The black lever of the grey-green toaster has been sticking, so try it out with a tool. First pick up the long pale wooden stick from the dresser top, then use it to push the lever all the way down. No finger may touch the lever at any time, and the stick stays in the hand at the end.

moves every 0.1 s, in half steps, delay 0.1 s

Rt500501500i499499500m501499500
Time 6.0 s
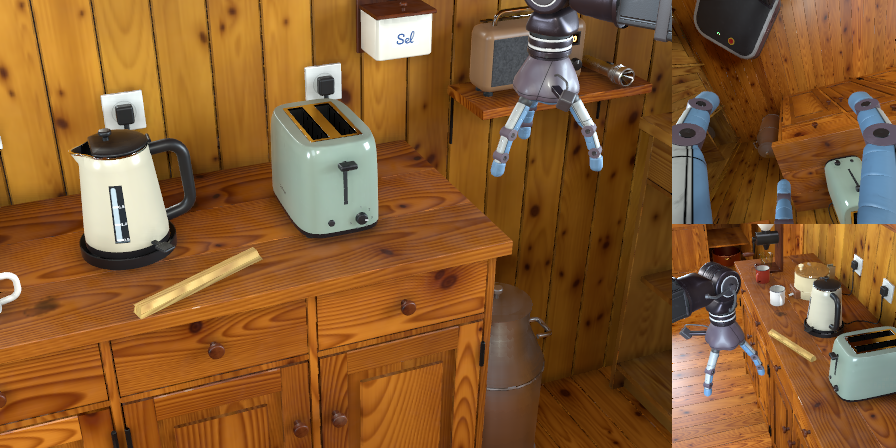C529 R572637544500600500410500543142t500418647i571541647m429541647e591576528

Rt500502500i495497501m505497501
Rt500503500i482489505m518489505
Rt500504501i482489505m518489505
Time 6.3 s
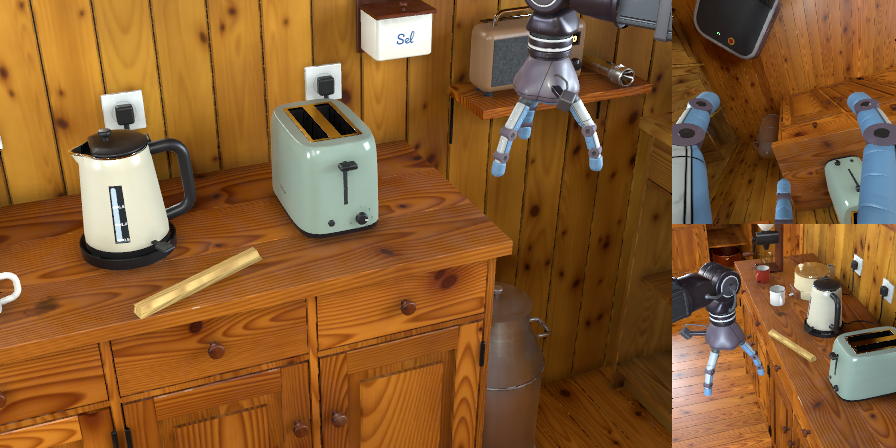C529 R572637544500600500410500543142t500419647i569540647m431540647e591576528

Rt500505501i481489504m519489504
Rt500505501i481490502m519490502
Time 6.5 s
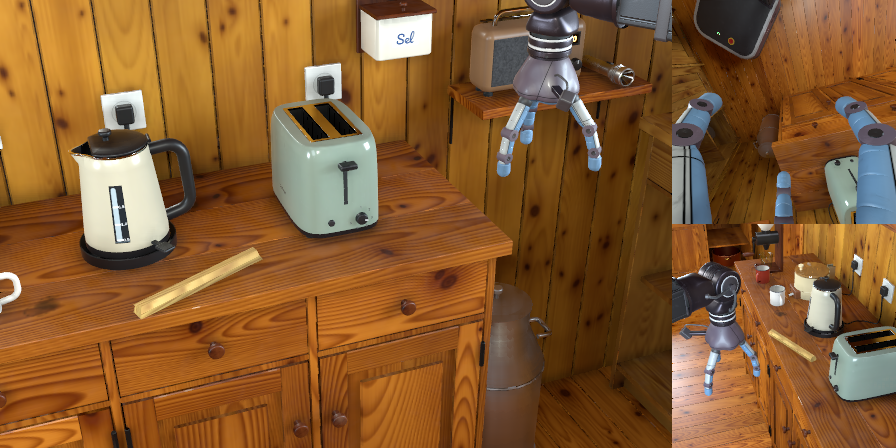C529 R572637544500600500410500543124t500422647i557532651m443532651e591576528

Rt500505500i481490500m519490500
Rt500505500i481490499m519490499
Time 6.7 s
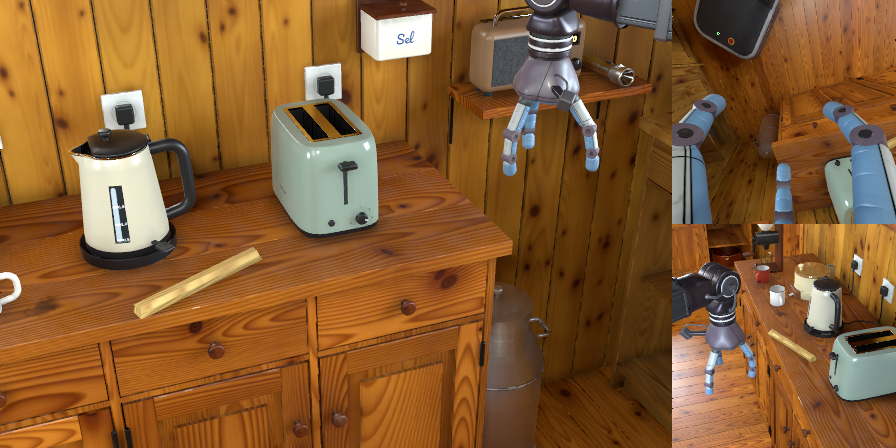C529 R572637544500600500410500543105t500425648i546527652m454527652e591576528

Rt500506500i483490498m517490498
Rt500509500i485491498m515491498
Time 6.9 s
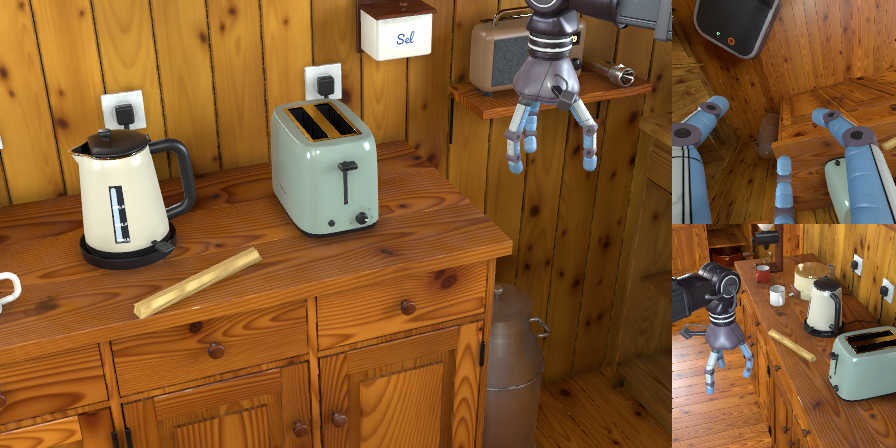C529 R572637544500600500410500543085t500428648i535520652m465520652e591576528

Rt500511500i487492498m513492498
Rt500511499i487492498m513492498
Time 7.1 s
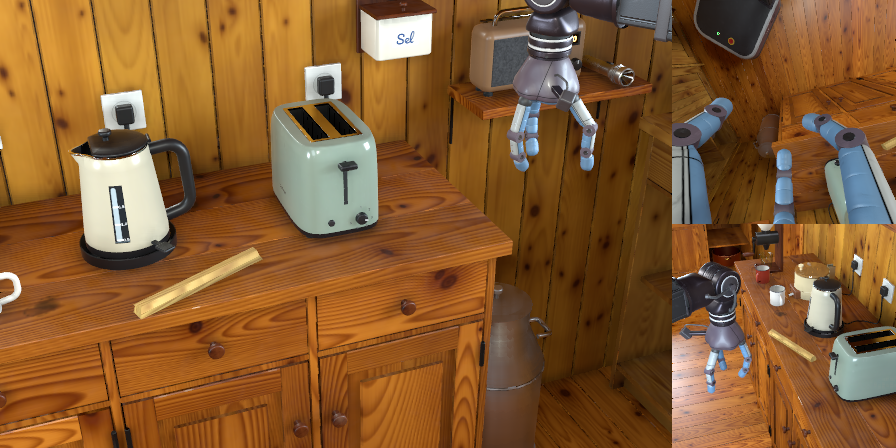C529 R572637544500600500410500543067t500433648i525515651m475515651e591576528

Ri487493497m513493497
Ri489494497m511494497
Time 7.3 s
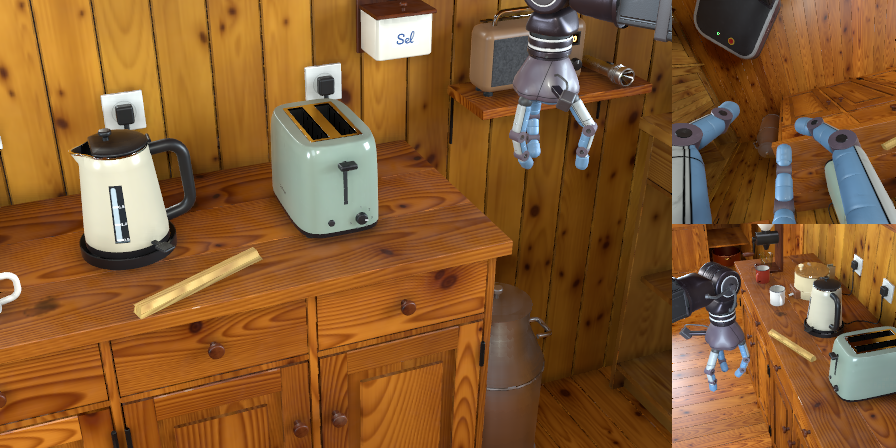C529 R572637544500600500410500543050t500441648i518510650m482510650e591576528

hold
R496500502
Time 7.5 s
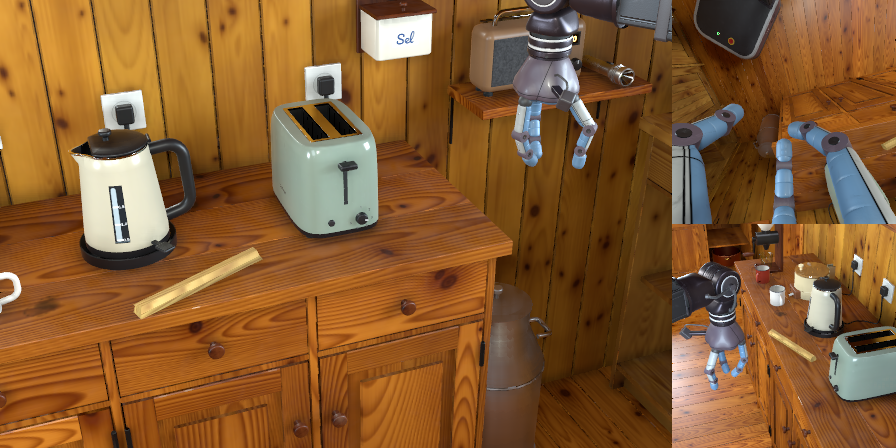C529 R572637544500600500410500543037t500444647i510506648m490506648e591576528

R478500509500500503500i499499499m501499499
R451500517499502504500
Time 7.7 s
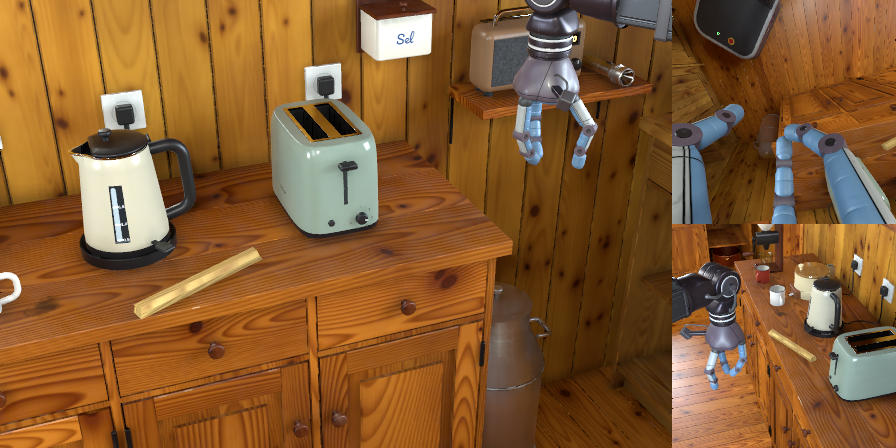C529 R572637544500600500410500543033t500444647i507505647m493505647e591576528

R416500530497504509500
R390500539496506510500
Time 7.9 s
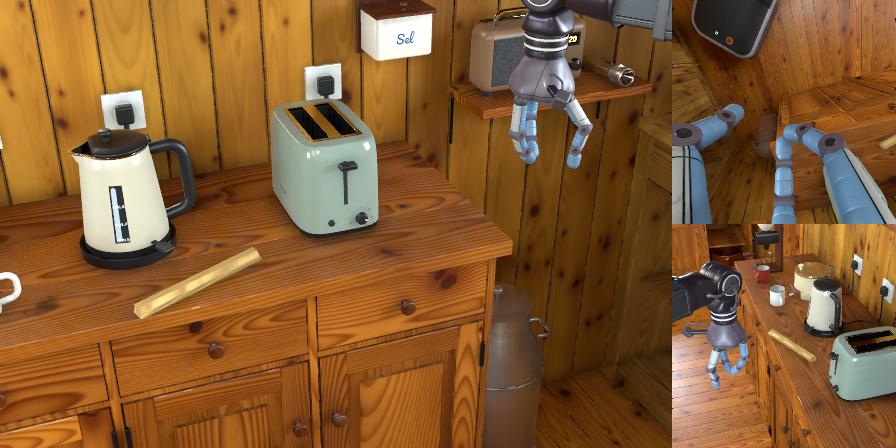C529 R569637545499600500410499543032t500444647i507504647m493504647e589576529

R375498546497506511500
R368498548497506511500
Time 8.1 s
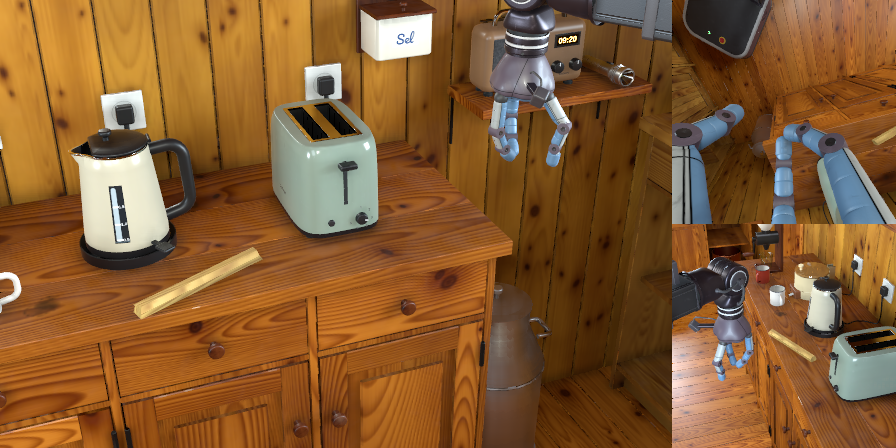C529 R561637548497600499410497544032t500444647i507504647m493504647e582576533

R365498548496506513500
R365496548496508513500
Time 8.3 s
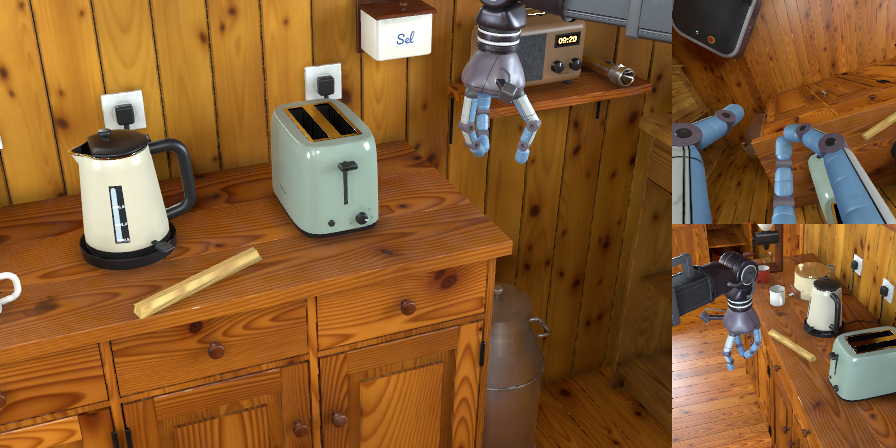C529 R550637552493600498411495546032t500444647i507504647m493504647e574576537

R365496548496508513500
R368496548496508513500
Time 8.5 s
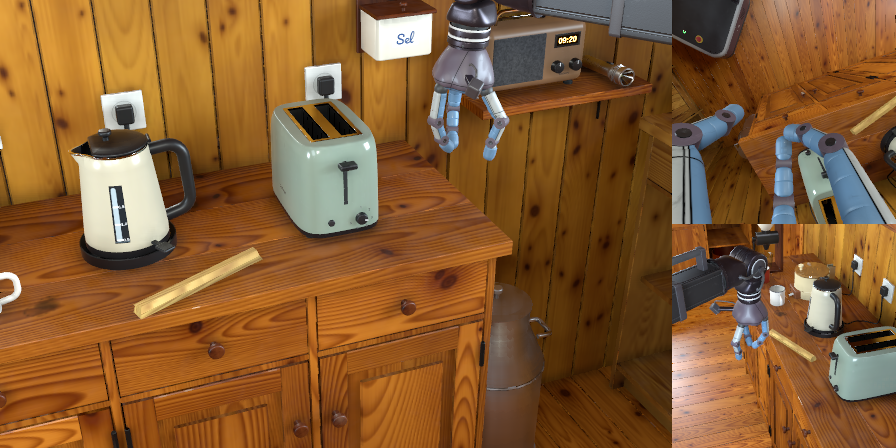C529 R539637556490599497412493548032t500444647i507504647m493504647e565576542

R367496547496508513500
R367494547496508513500
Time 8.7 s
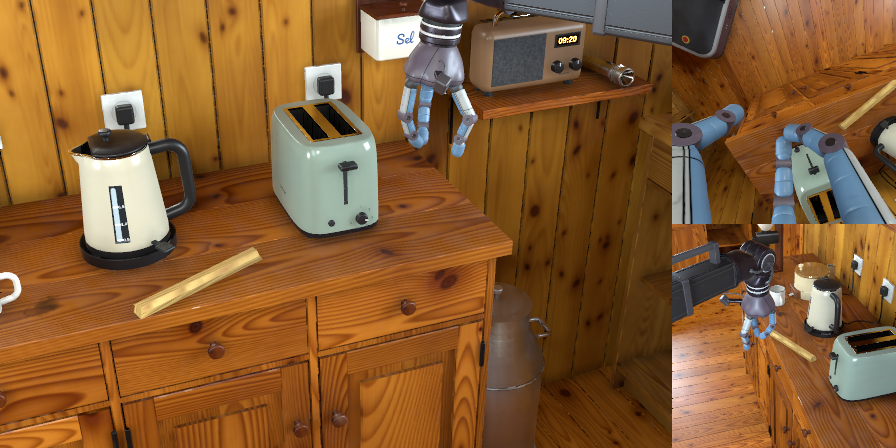C529 R531637559488599497414491549032t500444647i507504647m493504647e556576547

R365494548493508513500
R365494548493510513500
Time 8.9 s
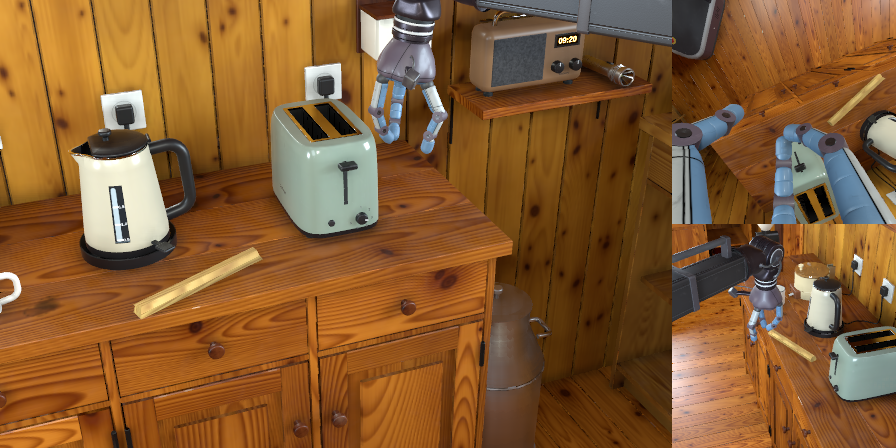C529 R517636563483598496415488552032t500444647i507504647m493504647e548576551

R367494549493510513500
R367494547495510511500
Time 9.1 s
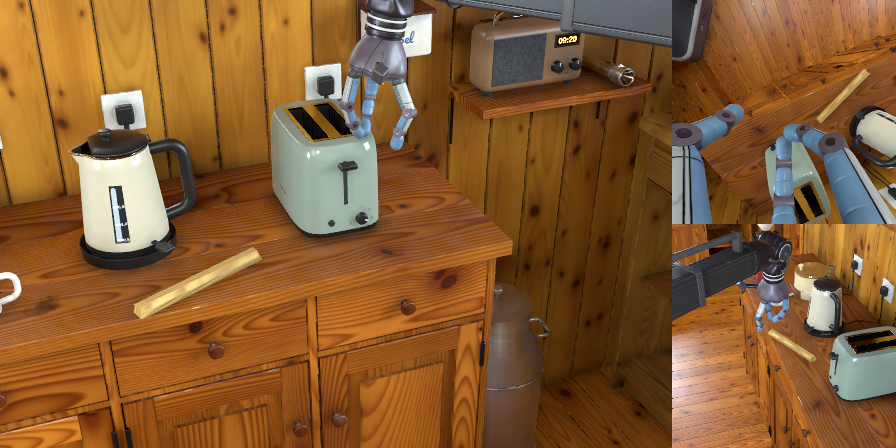C529 R506636567480598494417486554032t500444647i507504647m493504647e539576556

R368492548495510511500
R367492547495510511500
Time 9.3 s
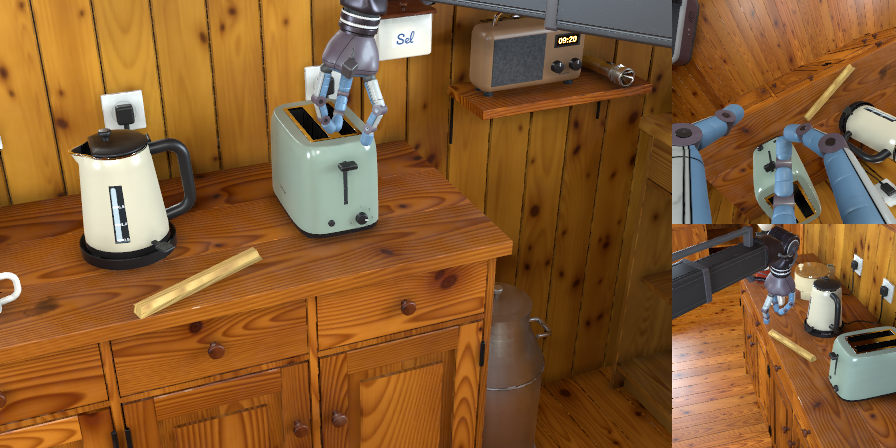C529 R495635571477597493419485557032t500444647i507504647m493504647e530576561

R368492548493510513500
R367492547493510513500
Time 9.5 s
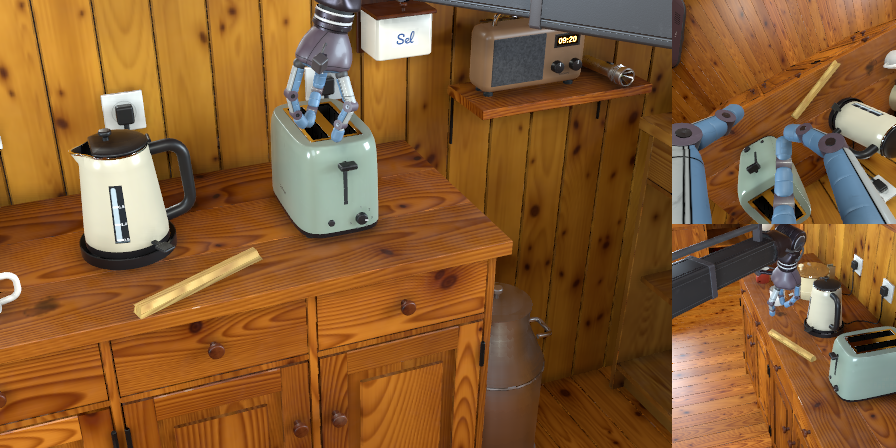C529 R484635575473596492421483559032t500444647i507504647m493504647e521576566

R365490548492510511500
R367490547492510511500
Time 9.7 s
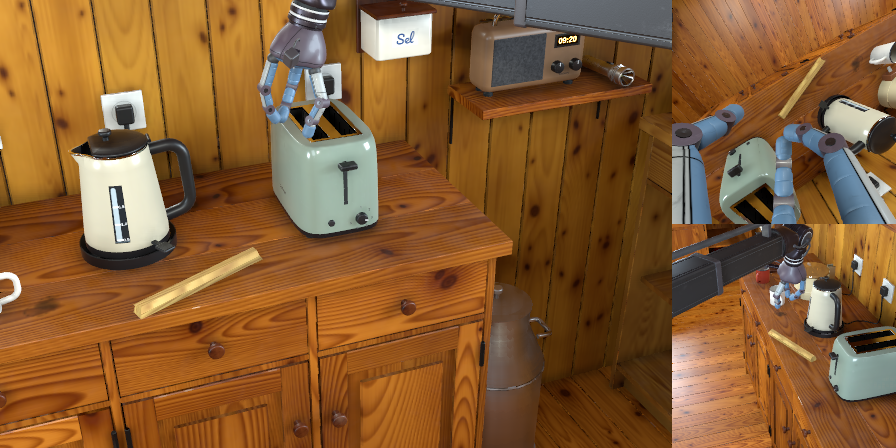C529 R473634579470595491424482562032t500444647i507504647m493504647e512576570

R365490548492510511500
R372490547492510511500
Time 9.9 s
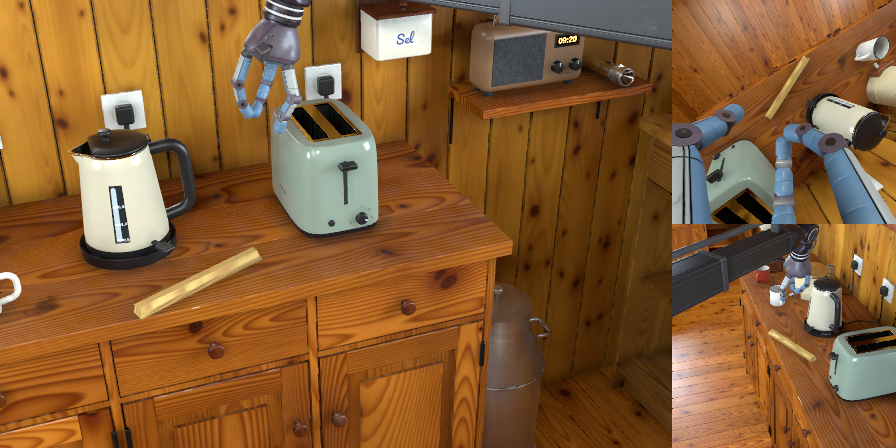C529 R462633583467594490426481564032t500444647i507504647m493504647e503576575

R390492539493510510500
R416492530
